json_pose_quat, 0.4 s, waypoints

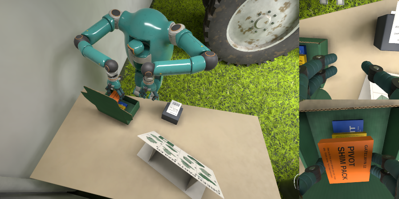R 487 -1 157, 21 0 -98, 1 100 0, 71, tips 0 -46 146, 12 41 146, -12 42 147. L 419 221 201, 0 1 -100, 1 100 1, 39, tips 0 29 146, 12 -28 147, -12 -27 147. Base. Camera 857 442 898, -50 -25 -83, -44 90 0
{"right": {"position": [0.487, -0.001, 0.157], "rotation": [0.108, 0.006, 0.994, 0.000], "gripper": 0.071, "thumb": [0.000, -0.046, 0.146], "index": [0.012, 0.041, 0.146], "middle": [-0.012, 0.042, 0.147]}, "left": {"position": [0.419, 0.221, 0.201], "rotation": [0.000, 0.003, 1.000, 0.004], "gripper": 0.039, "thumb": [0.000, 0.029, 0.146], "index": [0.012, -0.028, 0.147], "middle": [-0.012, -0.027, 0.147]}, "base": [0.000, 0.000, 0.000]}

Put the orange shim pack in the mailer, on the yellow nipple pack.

{"right": {"position": [0.502, 0.001, 0.074], "rotation": [0.110, 0.006, 0.994, 0.001], "gripper": 0.056, "thumb": [0.000, -0.039, 0.146], "index": [0.012, 0.036, 0.146], "middle": [-0.012, 0.036, 0.147]}, "left": {"position": [0.419, 0.221, 0.202], "middle": [-0.012, -0.027, 0.146]}}
